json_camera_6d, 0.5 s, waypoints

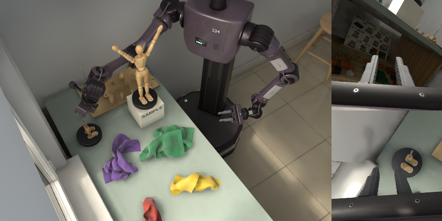R -374 20 1475, -46 51 73, 30 -68 67, 26. L 313 35 1899, -97 11 -20, -15 -97 17, 30. Base. Camera 2207, -2 -58 -82
{"right": {"position": [-0.374, 0.020, 1.475], "rotation": [-0.836, -0.528, -0.153, 0.305, -0.676, 0.671], "gripper": 0.026}, "left": {"position": [0.313, 0.035, 1.899], "rotation": [0.180, -0.195, -0.964, -0.149, -0.974, 0.170], "gripper": 0.030}, "base": [0.000, 0.000, 0.000]}

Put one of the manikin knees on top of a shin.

{"right": {"position": [-0.376, 0.020, 1.476], "rotation": [-0.836, -0.528, -0.153, 0.305, -0.676, 0.671], "gripper": 0.026}, "left": {"position": [0.312, 0.035, 1.899], "rotation": [0.179, -0.196, -0.964, -0.150, -0.974, 0.170], "gripper": 0.030}, "base": [-0.016, 0.023, -0.062]}
